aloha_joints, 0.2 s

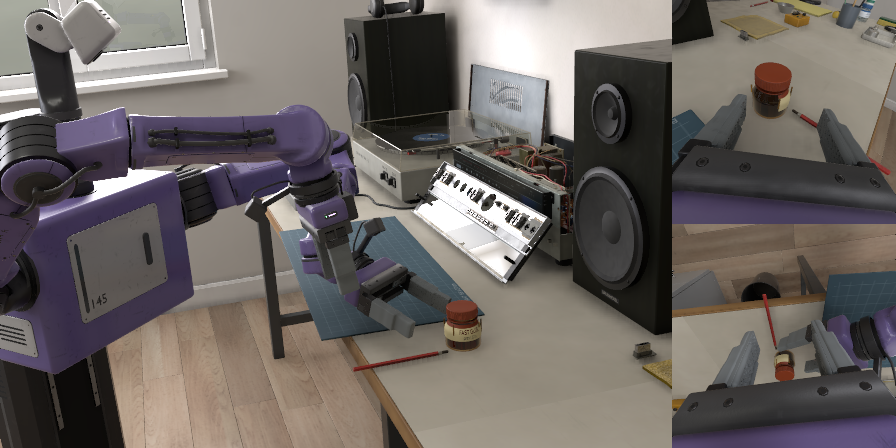R joints 137 3 55 72 117 87 156, 535 34 136, 13 12 -98, -75 66 -2, 62. L joints 106 52 65 121 -4 63 78, 615 138 44, 94 -17 -31, -19 -98 -3, 84. Torso joints 501. Camera 1104 -864 551, -51 81 -30, 86 51 -8
[1.842, 0.908, 1.133, 2.113, -0.076, 1.097, 1.362, 0.89, 2.393, 0.052, 0.959, 1.265, 2.048, 1.514, 2.731, 0.66, 0.501]

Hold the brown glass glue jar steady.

[1.851, 0.910, 1.139, 2.078, -0.025, 1.104, 1.360, 0.89, 2.400, 0.059, 0.959, 1.271, 2.048, 1.522, 2.726, 0.66, 0.501]
